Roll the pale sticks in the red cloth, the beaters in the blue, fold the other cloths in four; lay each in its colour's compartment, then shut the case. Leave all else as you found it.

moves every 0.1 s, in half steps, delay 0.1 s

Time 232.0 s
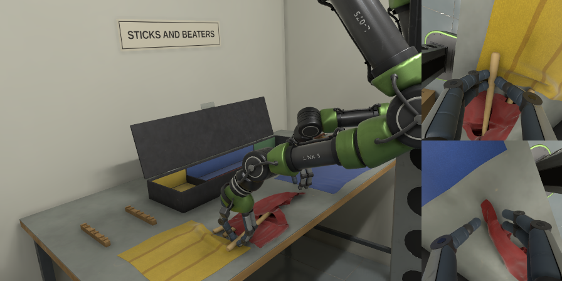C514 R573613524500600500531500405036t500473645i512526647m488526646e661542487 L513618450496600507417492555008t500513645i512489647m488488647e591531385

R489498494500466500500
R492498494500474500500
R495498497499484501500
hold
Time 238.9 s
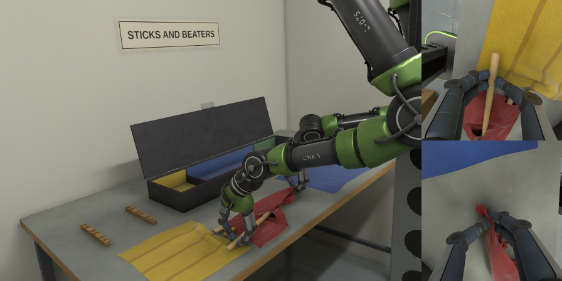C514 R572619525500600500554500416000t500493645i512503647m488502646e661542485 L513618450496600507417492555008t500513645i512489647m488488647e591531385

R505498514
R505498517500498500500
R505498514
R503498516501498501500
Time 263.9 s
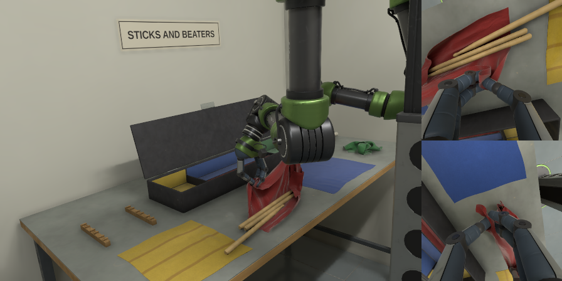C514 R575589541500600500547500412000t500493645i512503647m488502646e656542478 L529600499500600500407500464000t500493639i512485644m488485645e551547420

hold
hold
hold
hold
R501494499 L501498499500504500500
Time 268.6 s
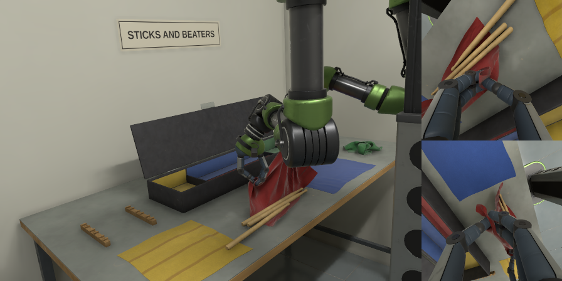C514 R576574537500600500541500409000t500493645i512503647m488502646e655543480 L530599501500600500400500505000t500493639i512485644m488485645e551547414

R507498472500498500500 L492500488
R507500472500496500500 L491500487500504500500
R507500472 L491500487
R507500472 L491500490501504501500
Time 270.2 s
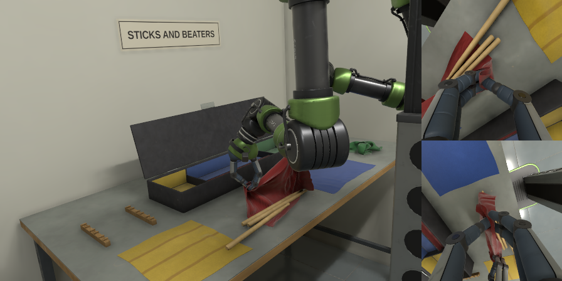C514 R579577519500600500546500411000t500493645i512503647m488502646e669539486 L524600494500600500401500511000t500493639i512485644m488485645e552546406

R499504490
hold
R500500497
hold
hold
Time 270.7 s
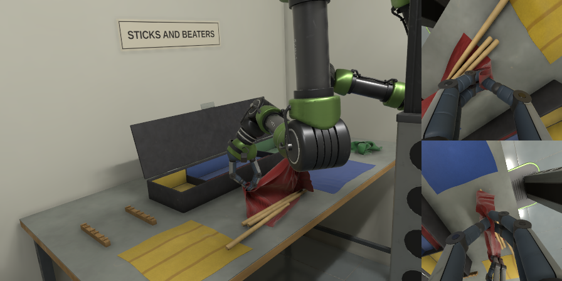C514 R578578518500600500547500412000t500493645i512503647m488502646e670538486 L523600494500600500401500511000t500493639i512485644m488485645e553546406

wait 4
R500500500
R498500507 L500500503
R493500517500498500500 L499500508500496500500
R488500529 L500502516500492500500
R483500539500498500500 L500504521500488500500
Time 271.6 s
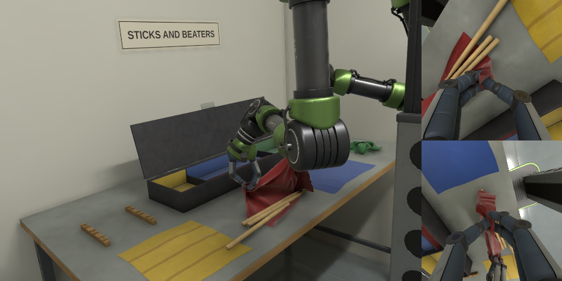C514 R578578520500600500548500412000t500493645i512503647m488502646e669539486 L523600494500600500401500510000t500493639i512485644m488485645e552546407

R483502544500498500500 L498504525500486500500
R483502547500496500500 L497504527500486500500
R483502547 L498504525500486500500
R483502547503496500500 L498506525500486500500
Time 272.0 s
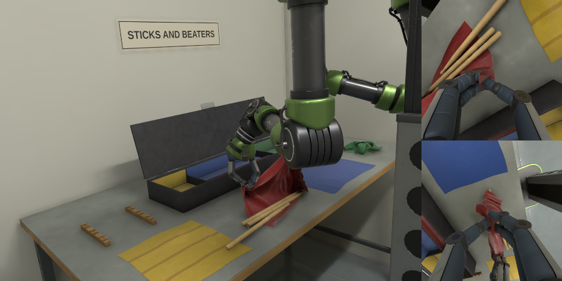C514 R574579529500600499549499413000t500493645i512503647m488502646e661541482 L523601499500600500400500501000t500493639i512485644m488485645e551547414

R483502547 L500508524500484500500
R484502546501496501500 L498510525500484500500
R483506544 L499512523500484500500
R485510540500496500500 L496512522501484501500
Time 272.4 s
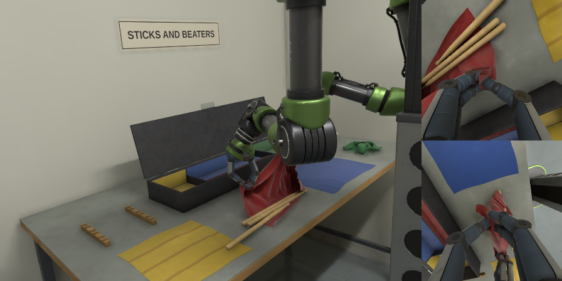C514 R571579537500600500551500414000t500493645i512503647m488502646e654543482 L523603504500600500400500492000t500493639i512485644m488485645e551547420

R486518536 L496514520500484500500
R489522533 L496516520500484500500
R493526528500498500500 L496518517500482500500
R494528524 L496518517501482501500
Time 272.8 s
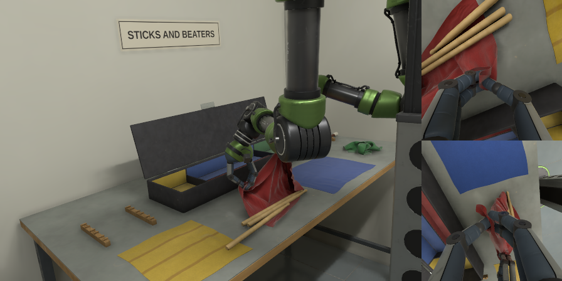C514 R569582542500600499552499415000t500493645i512503647m488502646e650544482 L522605507500600500401500484000t500493639i512485644m488485645e550547424

R494530521501498501500 L496516517501482501500
R494530521501498501500 L496516520500484500500
R494530521 L495516518500484500500
R493530522500498500500 L495518515500484500500
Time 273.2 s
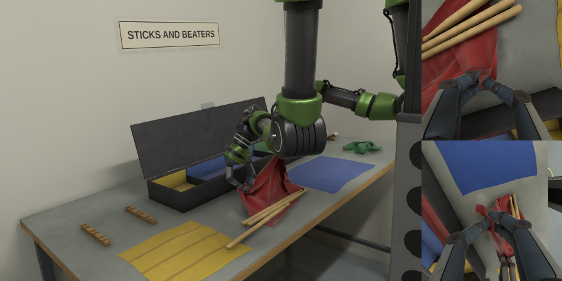C514 R568588547500600499553500415000t500493645i512503647m488502646e648545483 L521608510500600500404500473000t500493639i512485644m488485645e549546429

R493530522 L495518512500486500500
R492530521500498500500 L496520511500486500500
R493530517 L495520510500488500500
R493528517503498500500 L497520508500488500500
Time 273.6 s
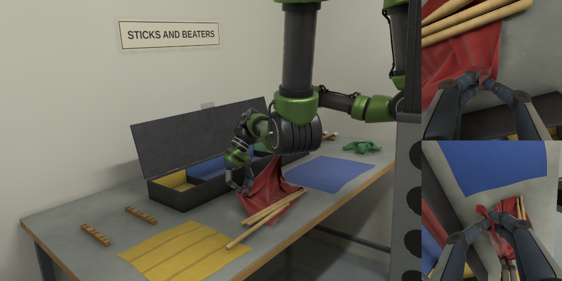C514 R567593551500600499554499416000t500493645i512503647m488502646e645545484 L520612513500600500406500465000t500493639i512485644m488485645e549546434

R493526514 L495518507501488499500
R491526511 L494518508501488499500
R491524508 L494518508500488500500
R490524506 L494518508500488500500
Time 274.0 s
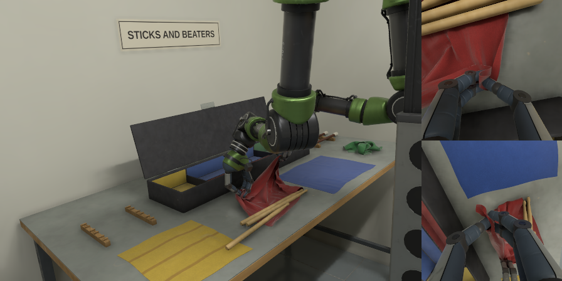C514 R565598553500600500554500416000t500493645i512503647m488502646e643546485 L519615515500600500409500459000t500493639i512485644m488485645e548545437

R493520504 L495516507500490500500
R494514502 L498512504501492501500
R496508501
hold
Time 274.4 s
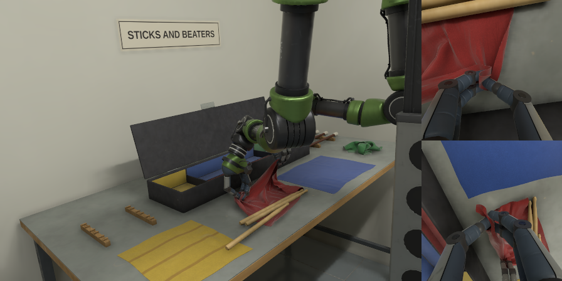C514 R564602554500600500555500416000t500493645i512503647m488502646e641546486 L518618516500600500412500453000t500493639i512485644m488485645e547544441

hold
hold
L500500500
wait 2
R500498497
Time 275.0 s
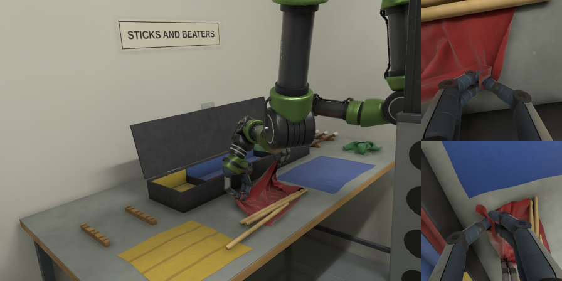C514 R563602554500600500555500416000t500493645i512503647m488502646e641546486 L518618516500600500412500453000t500493639i512485644m488485645e547544441

L500498497
hold
hold
R501498499
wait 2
Lt500490493i500512495m500516493
Lt500508502i500502499m500504498
Lt500527506i500489502m500490501
Lt500532506i500484502m500484501
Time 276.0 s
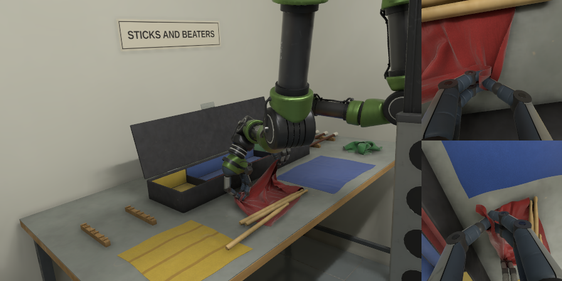C514 R564602554500600500555500416000t500493645i512503647m488502646e641546486 L518618516500600500412500453000t500494639i512485644m488486645e547544441

Lt500533505i500484503m500483502
Lt500519502i500491501m500490501
hold
Lm500499500
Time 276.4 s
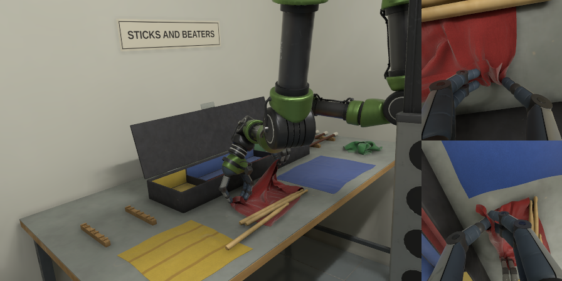C514 R564602554500600500555500416000t500493645i512503647m488502646e641546486 L518618516500600500412500453042t500529645i512470647m488470647e547544441

hold
hold
hold
hold
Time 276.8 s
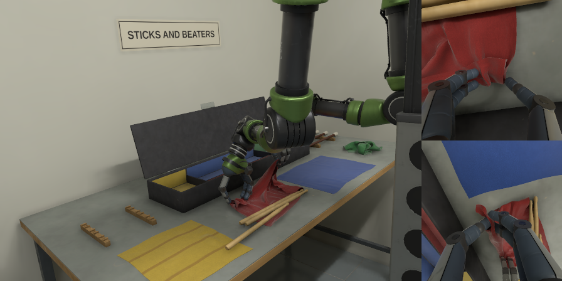C514 R564602554500600500555500416000t500493645i512503647m488502646e641546486 L518618516500600500412500453046t500532646i512469647m488469647e547544441

hold
hold
L500488497
L500478497
L500470497
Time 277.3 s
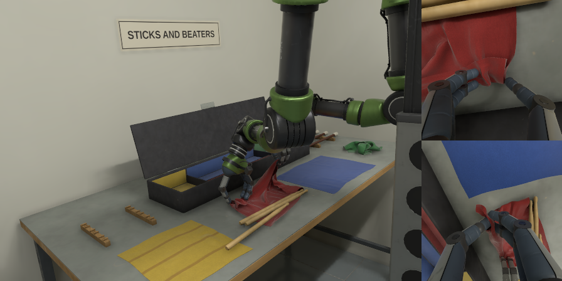C514 R564602554500600500555500416000t500493645i512503647m488502646e641546486 L518618516500600500412500453046t500532646i512469647m488469647e547544441

L502470496
L502478496
hold
L500496497
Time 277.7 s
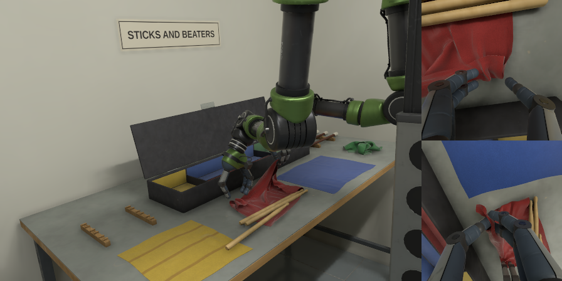C514 R564602554500600500555500416000t500493645i512503647m488502646e641546486 L518613516500600500412500453046t500532646i512469647m488469647e548544440

hold
hold
L499488487500506500500t500491500i500508500m500509500
L499476477500514500500t500496499i500502499m500503499
L498462459500526500500t500487496i500510498m500510498
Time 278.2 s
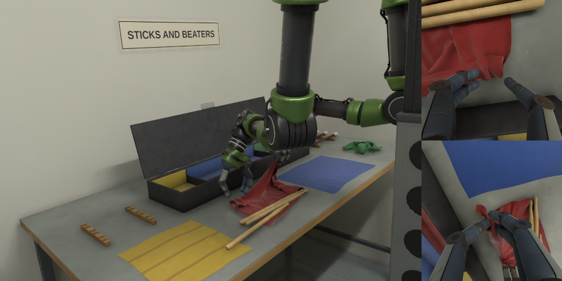C514 R564602555500600500555500416000t500493645i512503647m488502646e641546486 L518611514500600500410500456036t500527646i512473646m488474647e548545437

L498458446500536500500t500495500i500505500m500505500
L500468436499542499500i500503501
L501482432499544499500t500500502i500502501m500502501
L503494431499544499500t500494498i500505499m500505499
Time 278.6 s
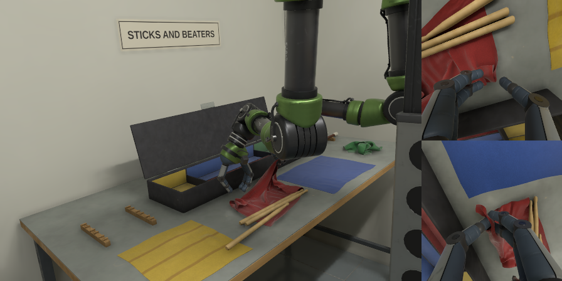C514 R564602554500600500555500416000t500493645i512503647m488502646e641546486 L518606506500600500403500474027t500522645i512477646m488479646e549546428

L503498431500544497500t500484494i500513496m500513496
L504500432500544497500t500498500i500501500m500502500
L504502432500542497500t500505502m500497501
L506502431499542499500
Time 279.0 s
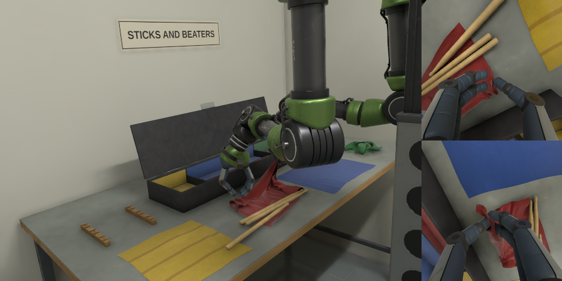C514 R564602554500600500555500416000t500493645i512503647m488502646e641546486 L519606493502600499400502503016t500516644i512482645m488484646e553546409

L506502431499542499500
L506502431499544499500
L506502431500544497500
L504502429500544497500
